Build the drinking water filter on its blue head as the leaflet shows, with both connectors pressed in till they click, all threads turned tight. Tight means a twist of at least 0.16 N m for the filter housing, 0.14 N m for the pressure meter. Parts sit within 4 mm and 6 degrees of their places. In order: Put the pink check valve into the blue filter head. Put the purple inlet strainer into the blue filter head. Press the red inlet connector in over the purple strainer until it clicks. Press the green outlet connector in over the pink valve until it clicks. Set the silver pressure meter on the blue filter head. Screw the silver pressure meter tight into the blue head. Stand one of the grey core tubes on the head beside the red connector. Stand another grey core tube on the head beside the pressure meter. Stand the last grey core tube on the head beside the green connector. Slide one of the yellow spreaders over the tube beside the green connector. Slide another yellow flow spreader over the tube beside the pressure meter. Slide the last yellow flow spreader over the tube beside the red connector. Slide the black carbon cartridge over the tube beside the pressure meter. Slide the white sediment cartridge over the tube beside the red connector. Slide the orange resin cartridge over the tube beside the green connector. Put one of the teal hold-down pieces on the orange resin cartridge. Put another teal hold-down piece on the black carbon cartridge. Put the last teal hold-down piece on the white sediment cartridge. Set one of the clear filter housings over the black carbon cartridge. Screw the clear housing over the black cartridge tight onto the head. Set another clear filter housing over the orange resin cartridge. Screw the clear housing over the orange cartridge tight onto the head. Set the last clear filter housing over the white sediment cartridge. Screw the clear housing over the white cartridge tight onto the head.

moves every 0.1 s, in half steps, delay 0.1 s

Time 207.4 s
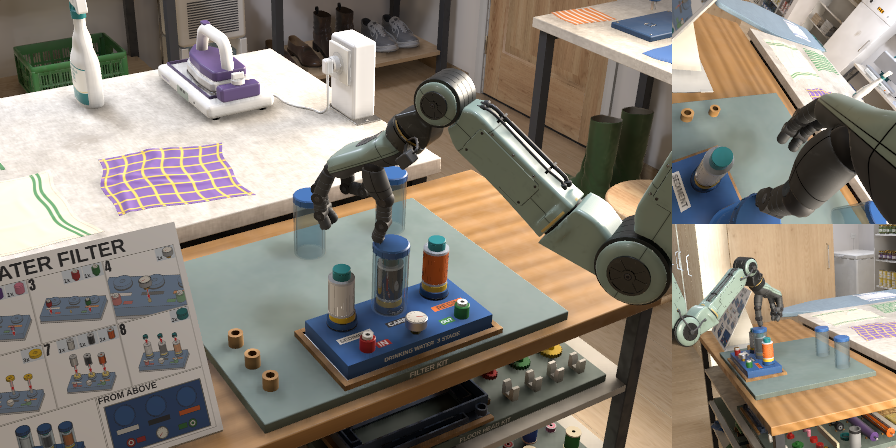C530 R507686574497600501410497543066t525513648i531597650m508597650r487548580e602670524

R523506514504486502500t495506500
R528508504501486502500t494504500
R530508496500486500500t493501500
R527508486500490500500
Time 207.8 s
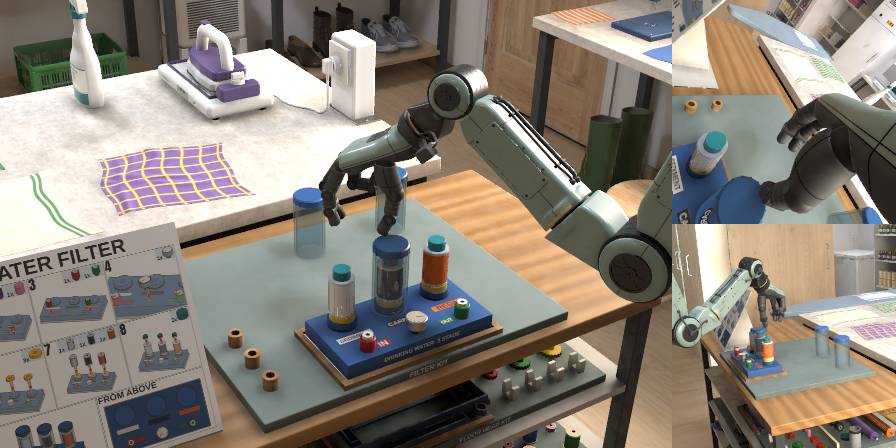C530 R512686576495600501406495535057t522522648i531597650m508597650r487548580e605671524

R524508478500494500500t495495501
R518508472t497493501
R511508468t499491501
R498508466t501491501
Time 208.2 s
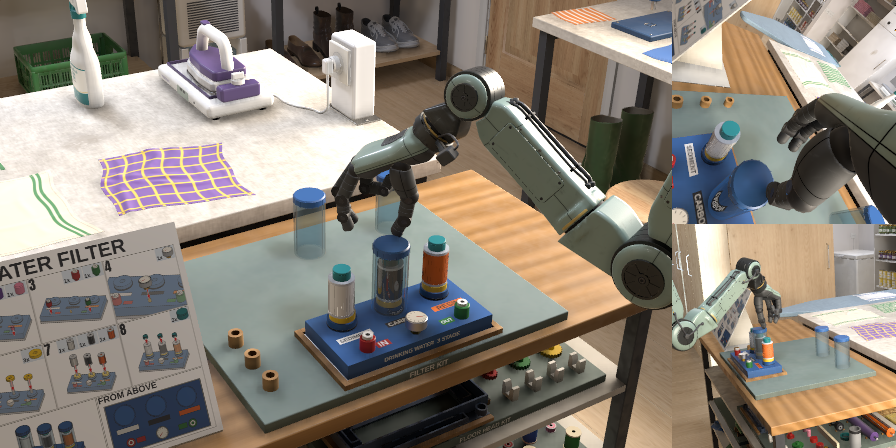C530 R517686572495600501405495531058t515521648i531597650m508597650r487548580e609672521

R487508468500500500500t503492500
R477508474t505493500
R472508482t506496500
R488500488t507499501
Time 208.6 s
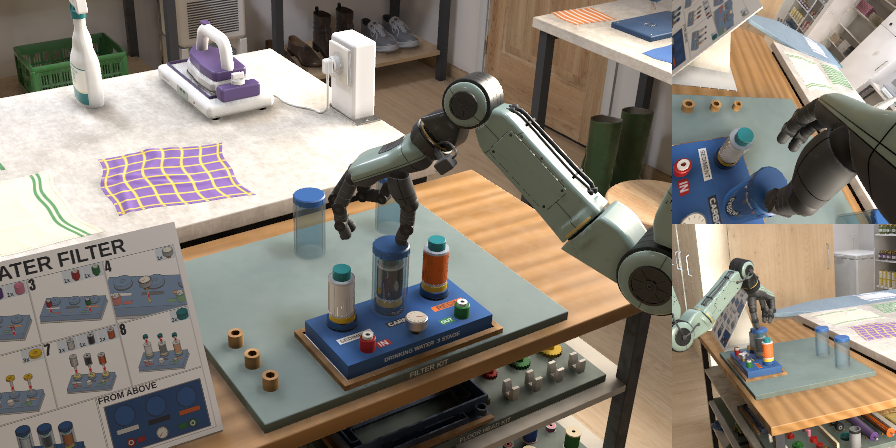C530 R513686566496600502405496531067t515511648i531597650m508597650r487548580e608672520

R511490495499500498500
R536490501498500497500t503502500
R555498506497500495500t499503500
R545516505499500494500t498503500
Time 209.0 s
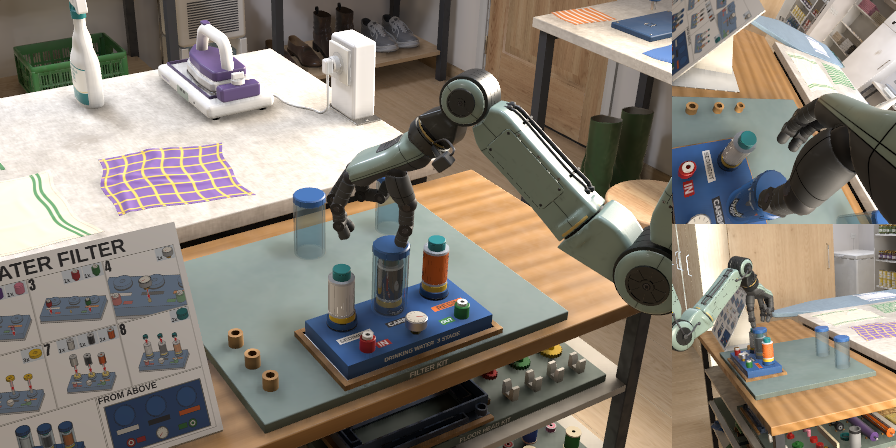C530 R518685566498600500405498531066t521512649i531597650m508597650r487548580e610673519

R517532501t498500500i500499500
R500532500t499503500i500498500m500498500
R497520499t500504500
R498508501t500500499m501500500
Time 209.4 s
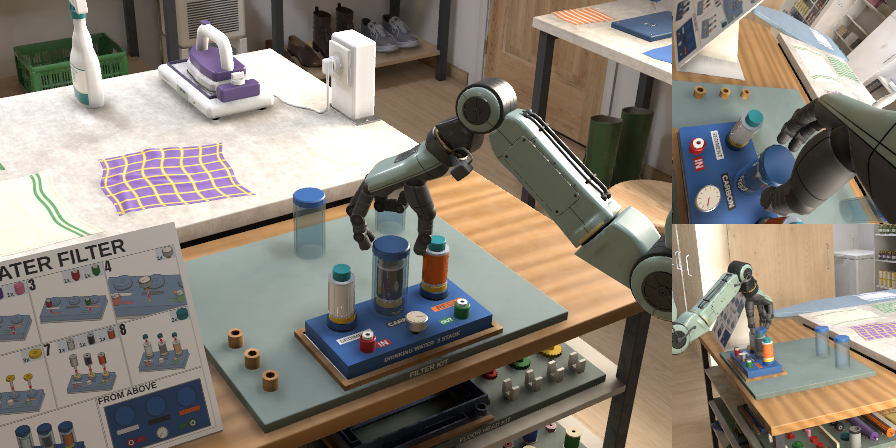C530 R522690566500600500405500531062t519515649i531596650m508596650r487548580e613673517

Rt500502500i500499500m500499500
Rt501509499i499495499m500495499r500500499
Rt500501500i500499500m500499500
Rt500499500i500497500m500498500r500500501
